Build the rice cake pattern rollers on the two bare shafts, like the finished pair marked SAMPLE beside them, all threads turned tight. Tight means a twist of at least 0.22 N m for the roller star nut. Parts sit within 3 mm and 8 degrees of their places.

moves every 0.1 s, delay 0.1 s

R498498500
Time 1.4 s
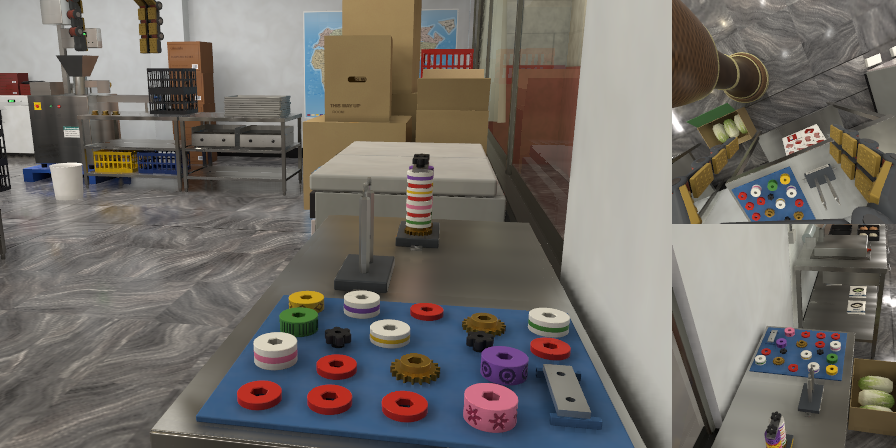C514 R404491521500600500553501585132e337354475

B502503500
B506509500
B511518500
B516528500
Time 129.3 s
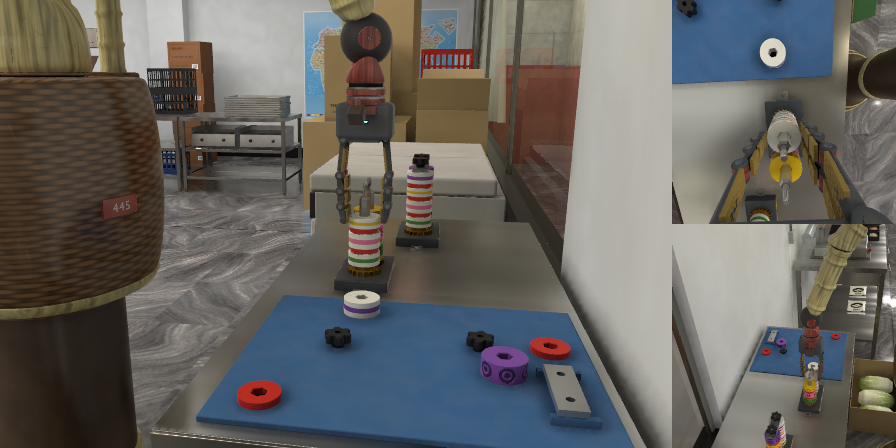C514 R509556500500600500402500519053e461392497

R499498499
hold
hold
R498494500
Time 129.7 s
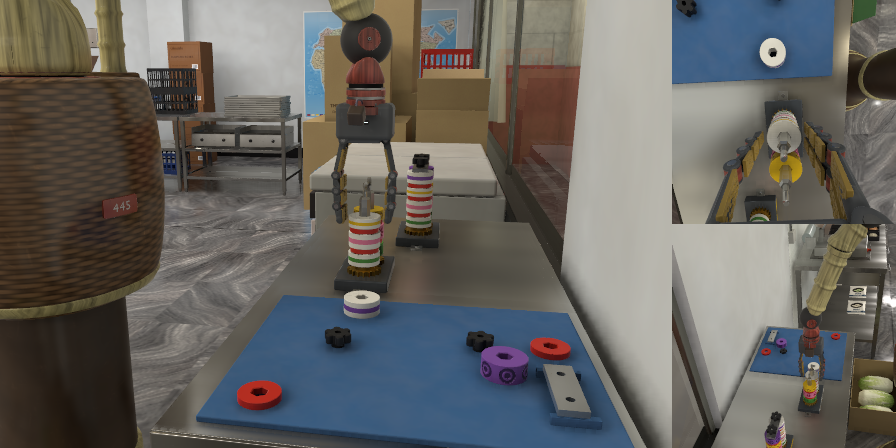C514 R509556500500600500402500519065e461393497

R498487500
R499475499
R500461499
R504456492500499500500
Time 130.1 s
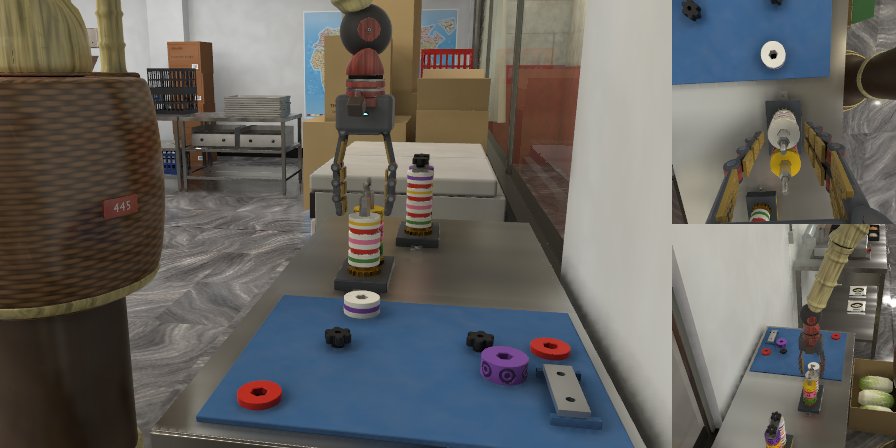C514 R509551500500600500402500519065e458389497

R513461481500496500500
R522477470500494501497
R530496462500493501500
R533510459500492500500
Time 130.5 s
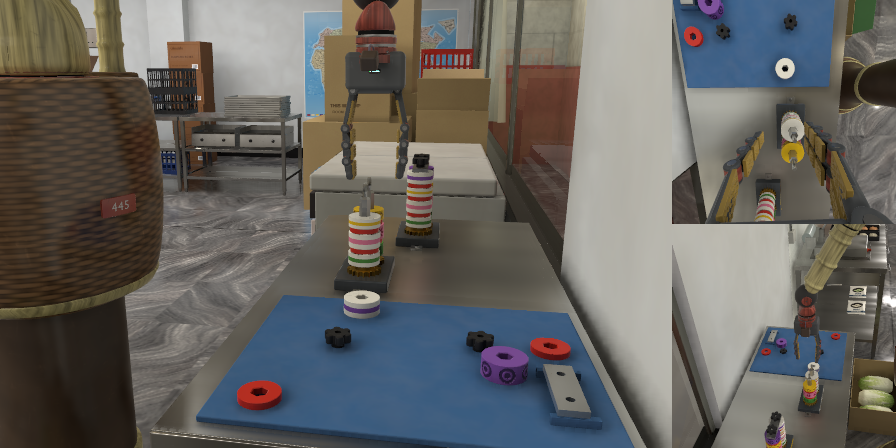C514 R514536492500600500401500513065e453381492

R533515459500492499500
R530516460499492499500
R529517460499492499500
R529517460499492499500
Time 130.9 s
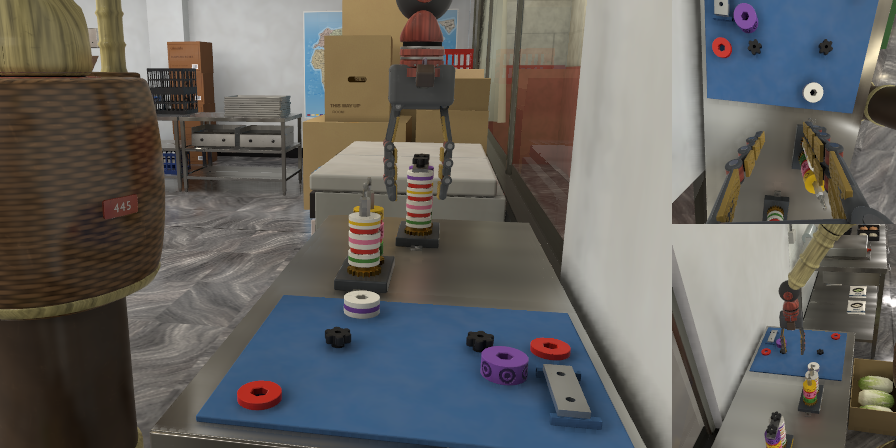C514 R531543472499600500400499500062e465393480

R530518460499492499500
R531518460499492499500
R531518460500492499500
R531518460500492499500
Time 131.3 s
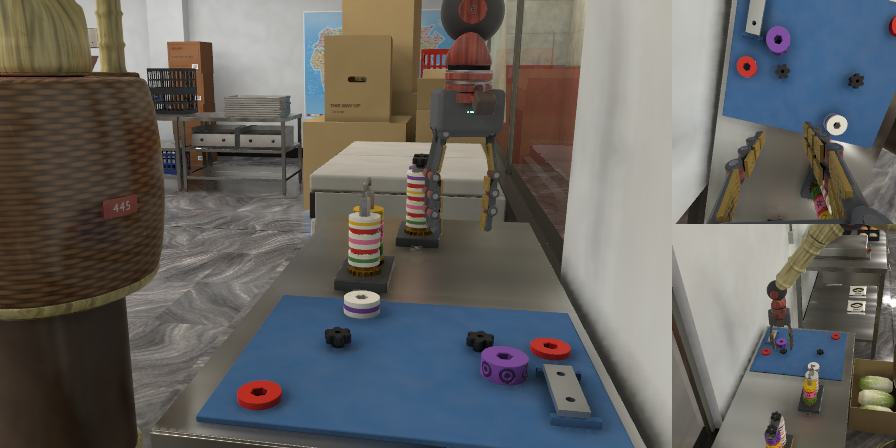C514 R543550457499600500401499489062e472404472

R530518460499491498500
R529518461499492498500
R528519463499492499500
R524522469499494499500
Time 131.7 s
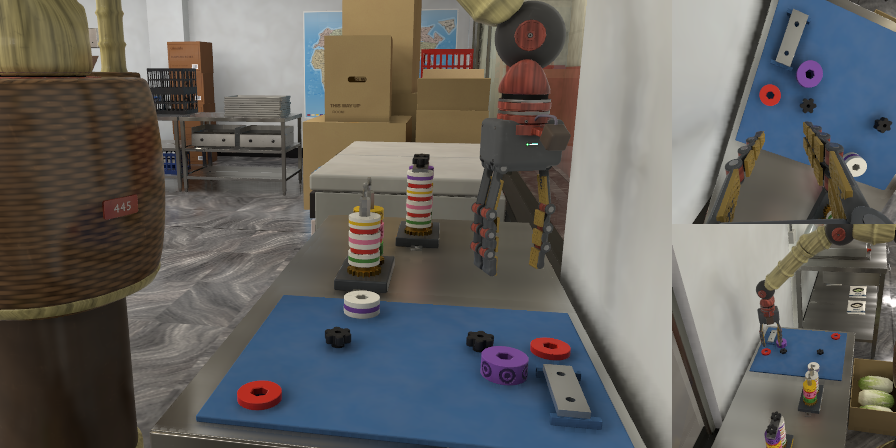C514 R556559440499600501403499477062e478421463

R517524478499497499500
R509521487
R503514494499499498500
R500507499
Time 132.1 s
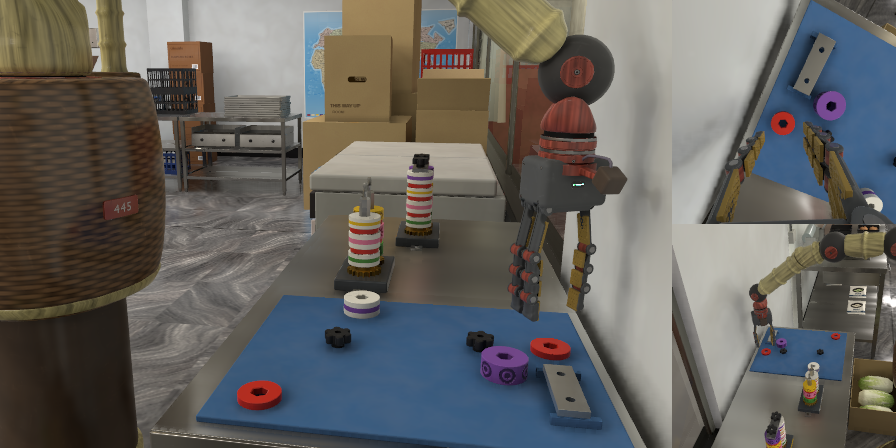C514 R565570429499600500404499471062e483438457

R499501500
R498499500
hold
hold
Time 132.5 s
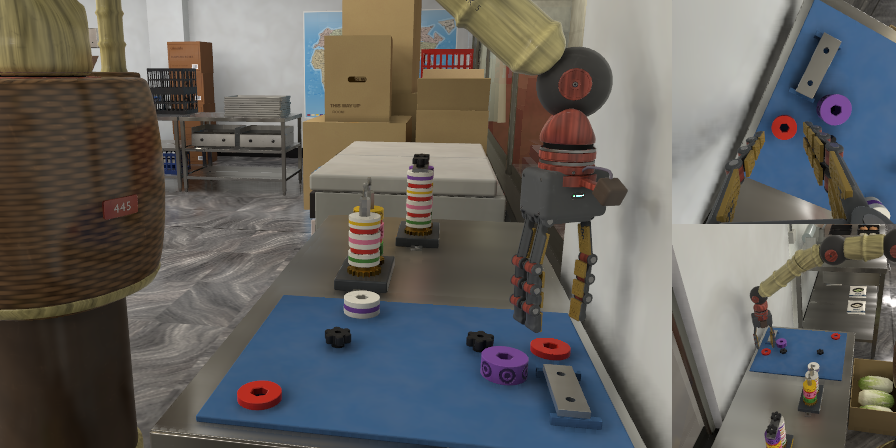C514 R565572429500600500404500470062e483440457

R499503500
R498508499
R497515499
R498518499
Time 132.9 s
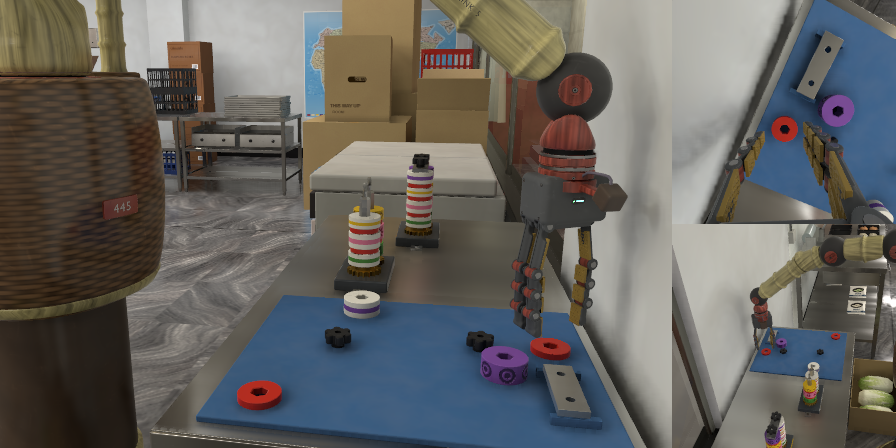C514 R565574429500600500404500470062e483442457

R498514499
R498507499
R498501500
R498499500
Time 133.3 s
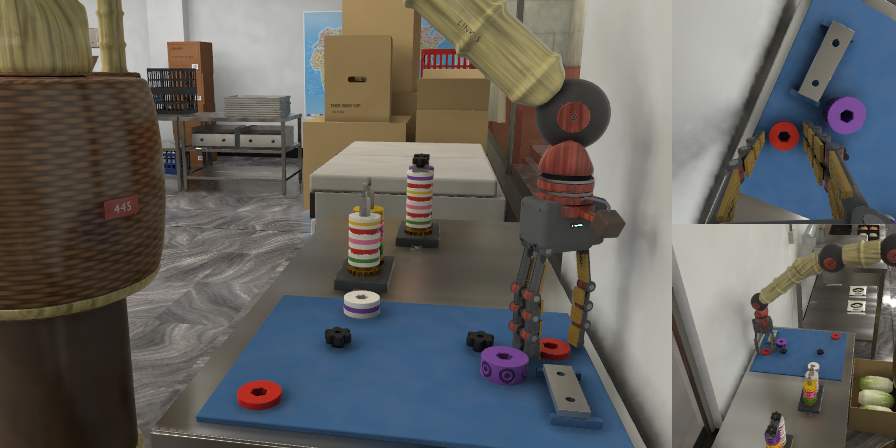C514 R565581428500600500404500470062e483448457

hold
R498498500501500500460
R498498500501500500460
R498498500500500500460
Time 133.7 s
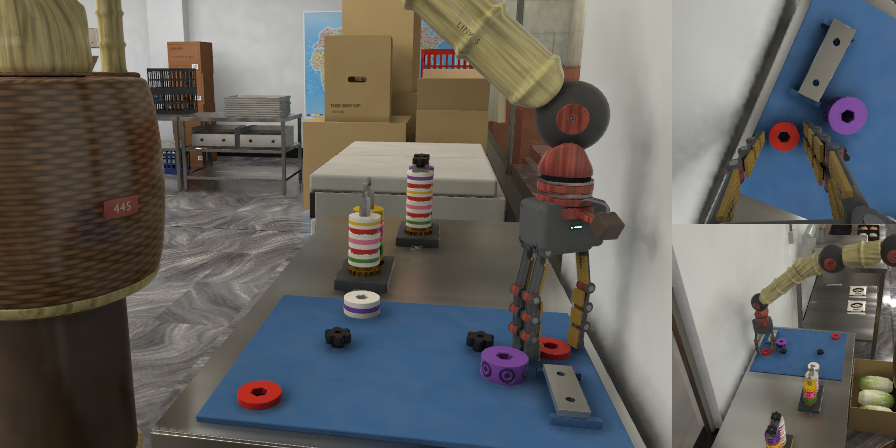C514 R565581428500600500404500470062e483449456

hold
R498497500500500500460
R498497500500500500460
R498498500500500500490
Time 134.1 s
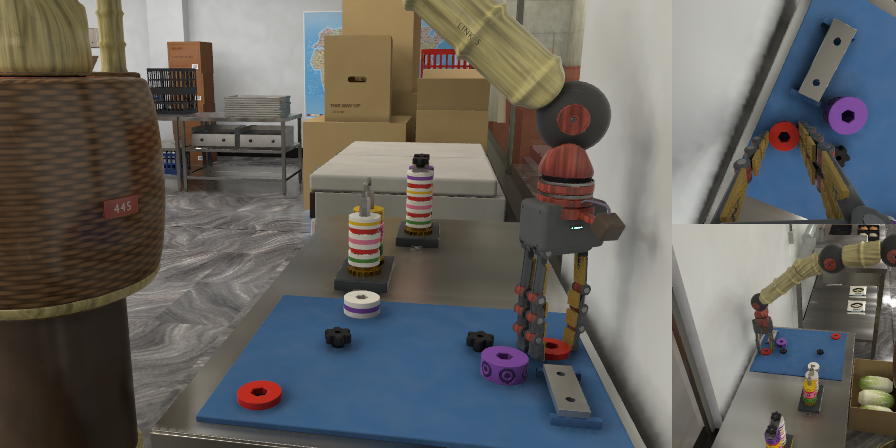C514 R565581428500600500404500470048e484449457

R498498500500500499490
R498496500500500499490
R498490500
R498483500
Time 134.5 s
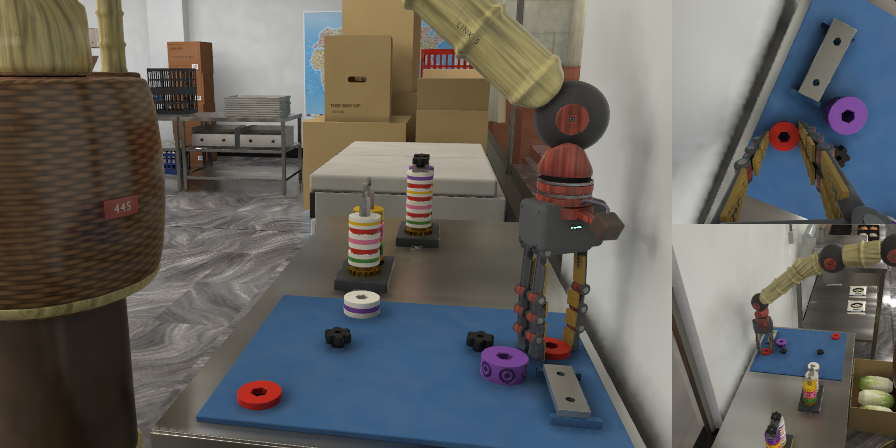C514 R565581428500600500404500470047e483448457

R495470505500501500500
R490460512500502500500
R483461524500504501500
R475469535500506501500
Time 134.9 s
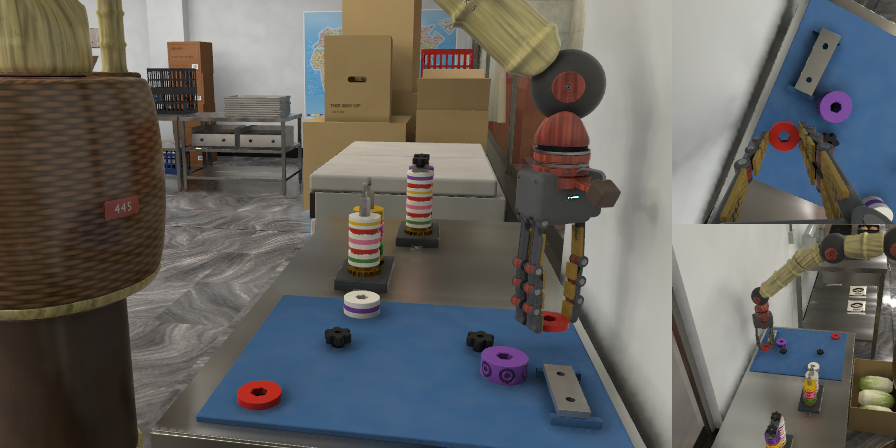C514 R564570431501600500404501472047e482436458

R472475540500506501500
R473475541501507501500
R473476541501507501500
R472476540501507501500
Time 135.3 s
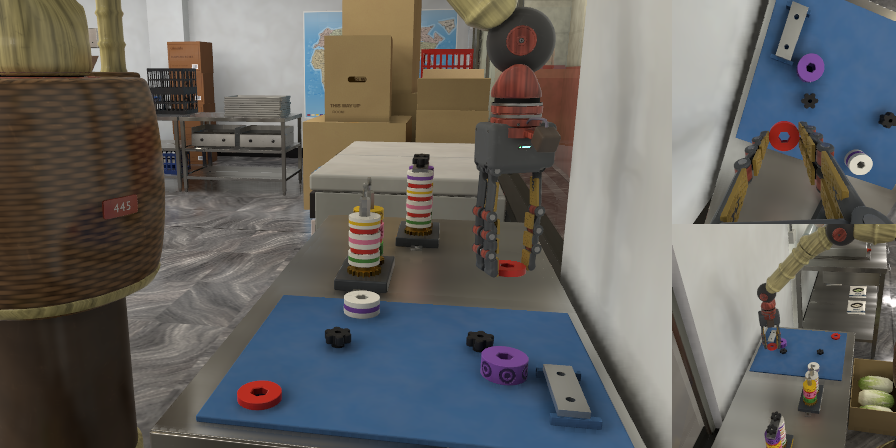C514 R553558447501600499402501481047e477416467

R472476540501507501500
R472476541501507501500
R472476541501507501500
R472476541501507501500
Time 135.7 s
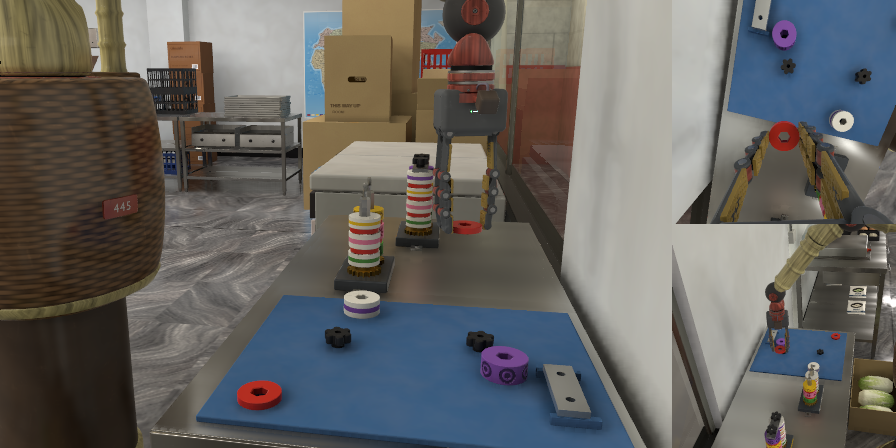C514 R542548465501600500400501492047e470401477

R472476541500507501500
R472478541500507501500
R472481542501507501500
R471486543501507501500
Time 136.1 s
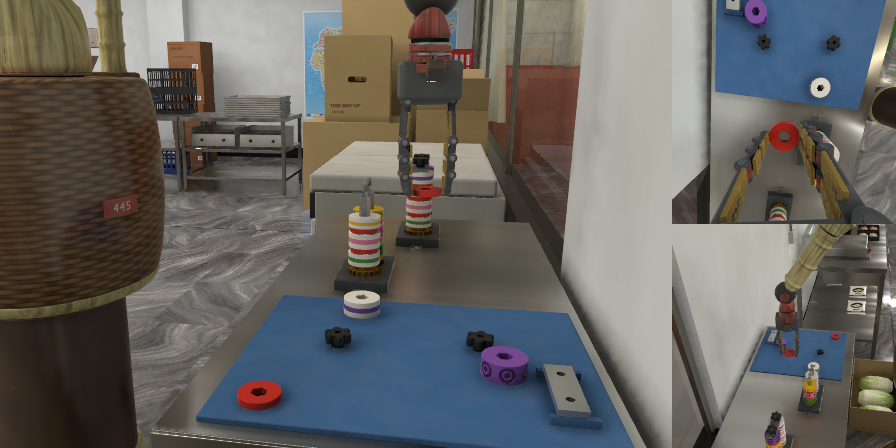C514 R529538485501600499400501504047e459386490

R470492544501507500500
R471496544501507500500
R473499540501506501500
R478501534501505501500
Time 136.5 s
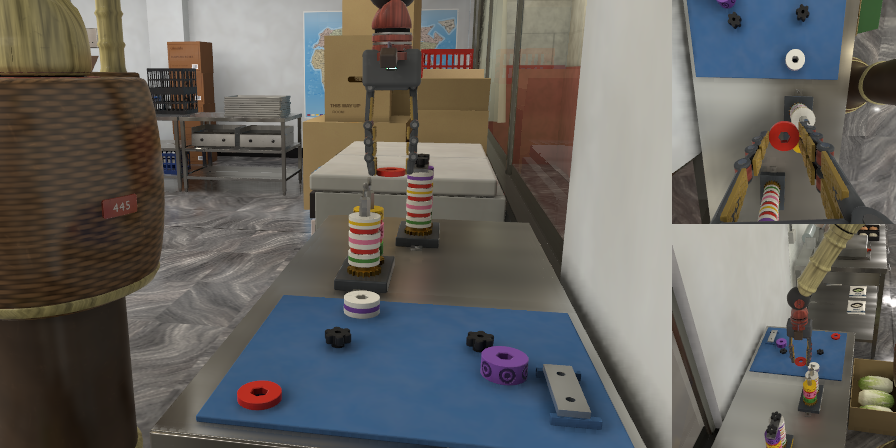C514 R518535502501600499401501513047e454381498

R484502523
R490500513501502500500
hold
hold
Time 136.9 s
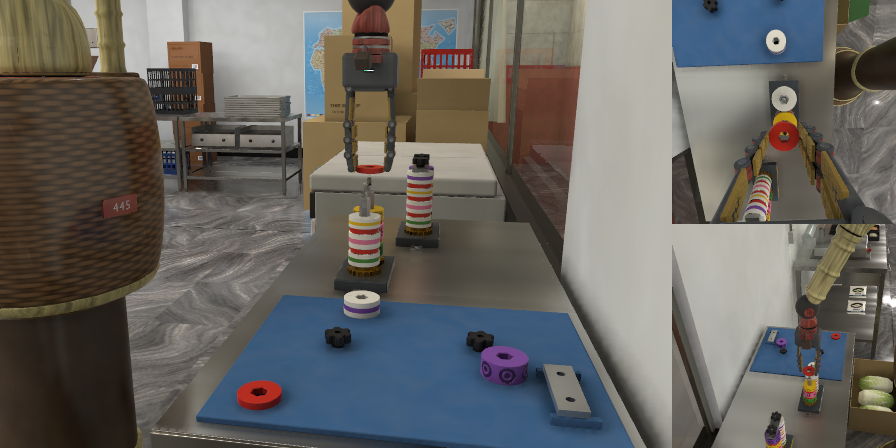C514 R512536513500600500402500518047e451380503

hold
hold
R498504501
R498510500
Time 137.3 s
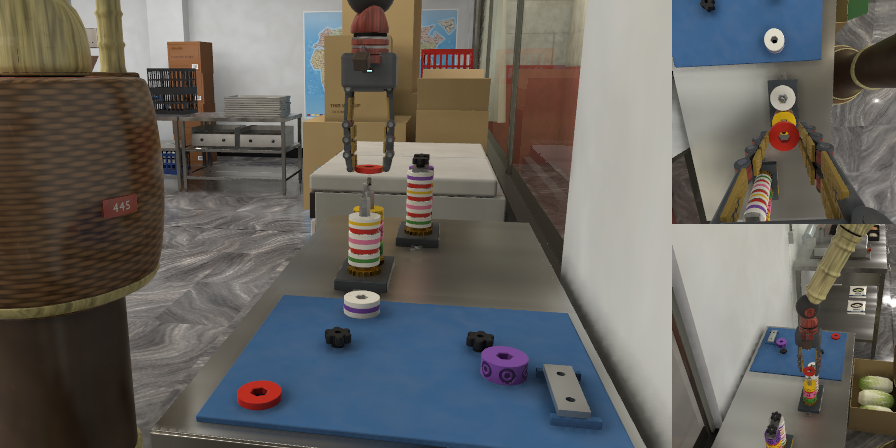C514 R512536513500600500402500519047e451380503

R499516499
R500518499
R498516500
R498512500
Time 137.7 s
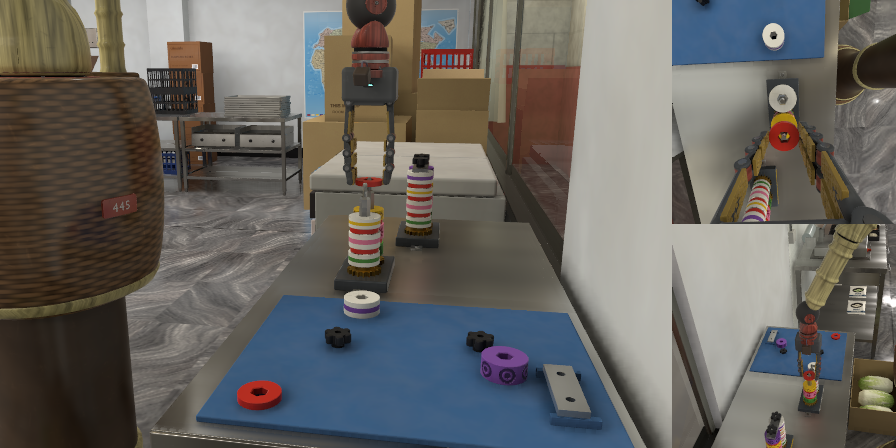C514 R512543513500600500402500519047e455385504

R498513500
R498517500
R498514500
R499509500
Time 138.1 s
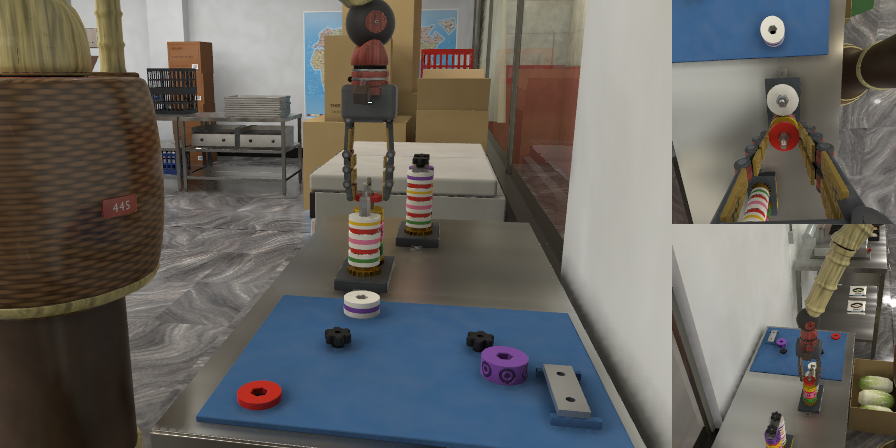C514 R512550513500600500402500518047e458390505

hold
R498499500
hold
hold
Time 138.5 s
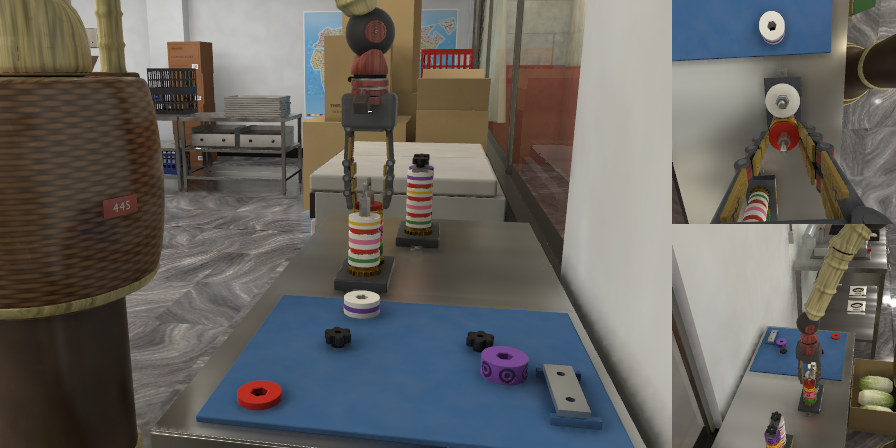C514 R512553513500600500402500519047e459391505

R498499500500500500513
hold
hold
hold
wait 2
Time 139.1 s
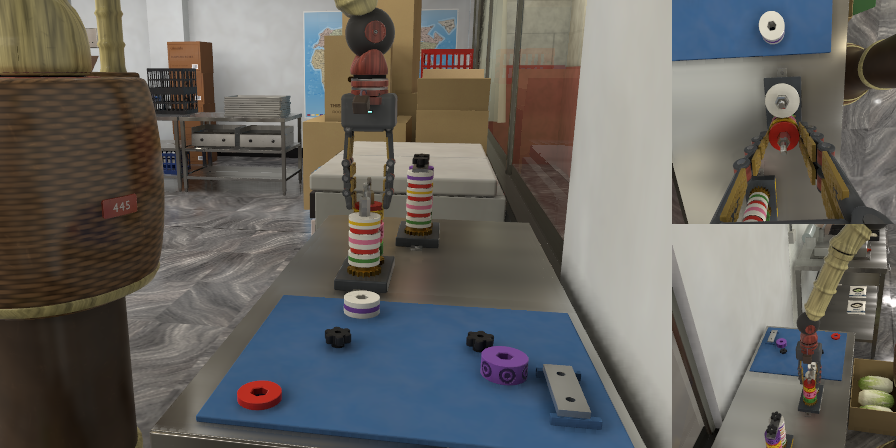C514 R511553513500600500402500518051e459391505

hold
hold
R499494499
R499487500
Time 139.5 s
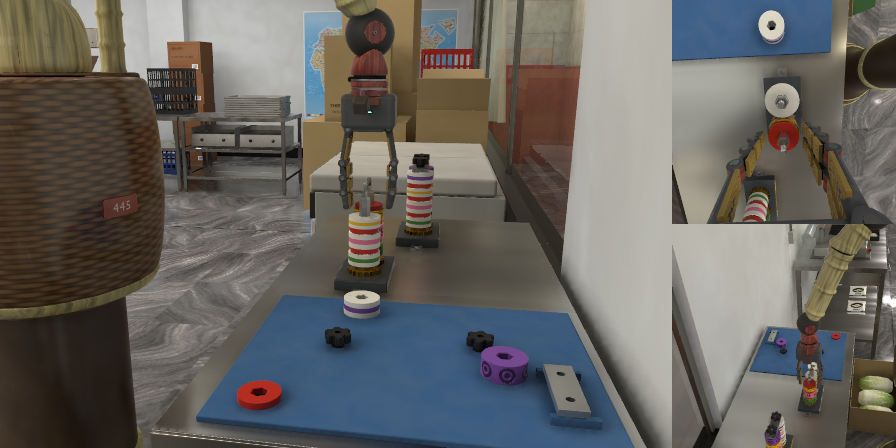C514 R511552513500600500402500518060e459391505

R498475498
R496462494
R492460482500498500500
R488470466500496500500
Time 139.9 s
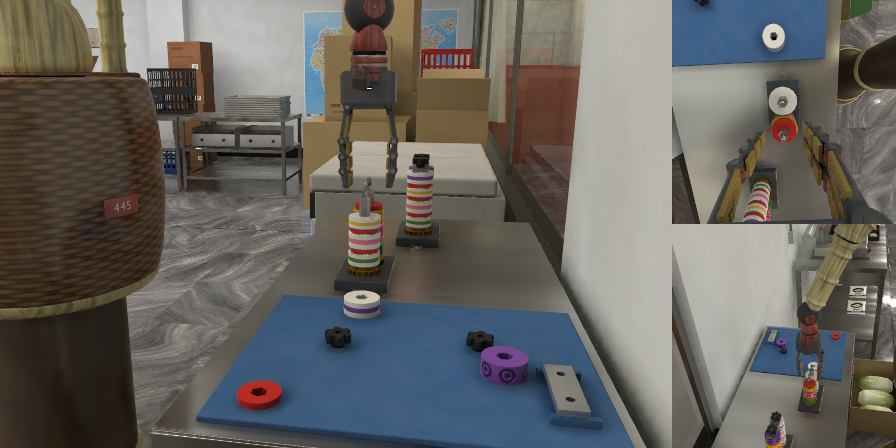C514 R510539510501600500402501517060e452381502

R485484454500495501503
R484496448500494501503
R483504448499493501503
R482509449499493500503
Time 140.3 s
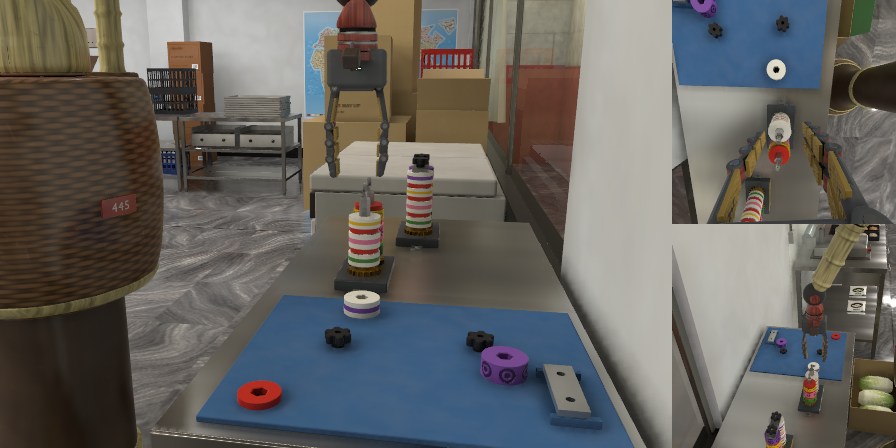C514 R505535492500600501400500510062e448377493

R482512450499494500500
R482514450499494500500
R482516450499493500500
R482518450499493500500
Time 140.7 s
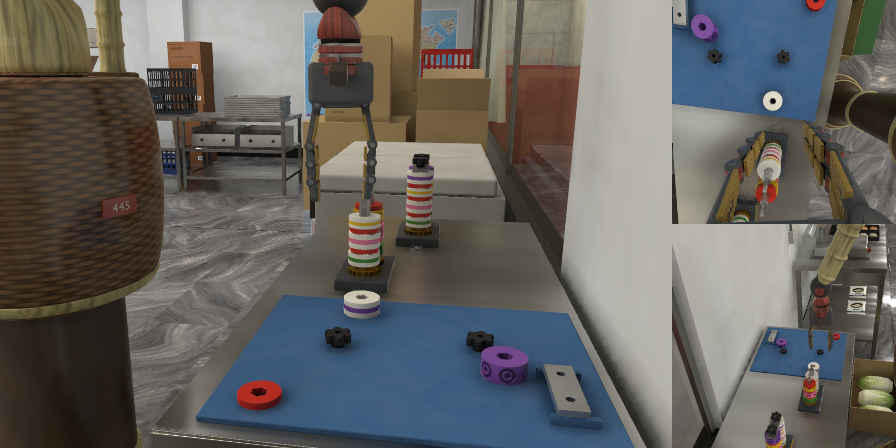C514 R497541470500600501400500500063e447379481

R484518450499494500500
R483518450499494500500
R483518450499493500500
R483518451498493500500
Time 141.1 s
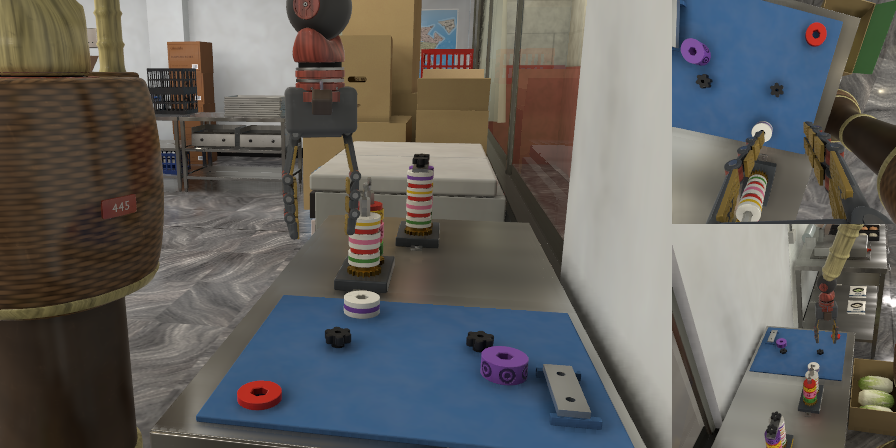C514 R491549449500600501401500490063e448384467

R483518451498494500500
R483518450499494500500
R483518450499493500500
R483518450499493500500
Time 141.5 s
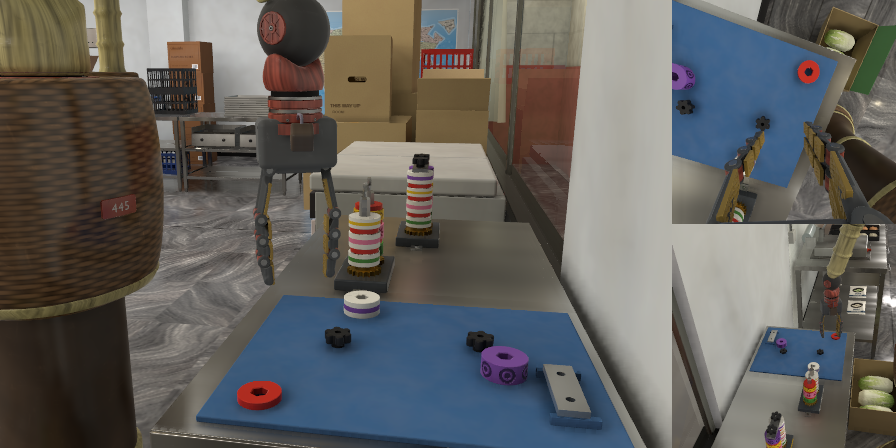C514 R484557428500600501402500480063e447391452

R483519451499494500500
R484520453499494500500
R486522460499495500500
R490523471499497500500
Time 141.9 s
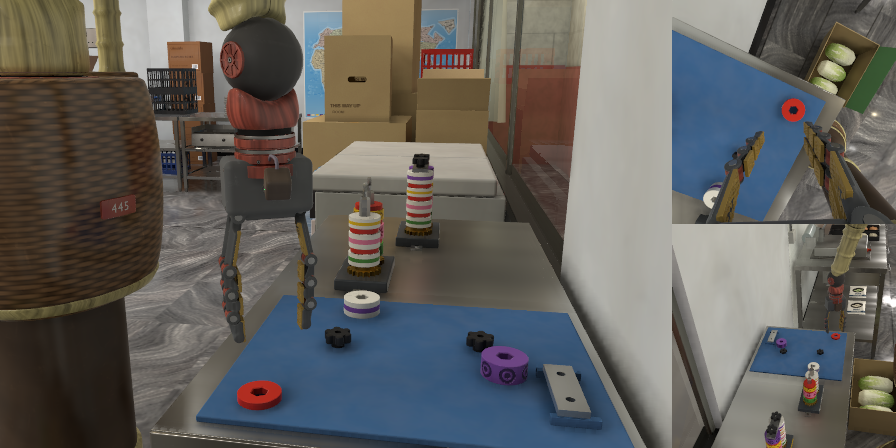C514 R477566407500600501404500471063e445399437

R493522483
R497516492
R498509498
hold
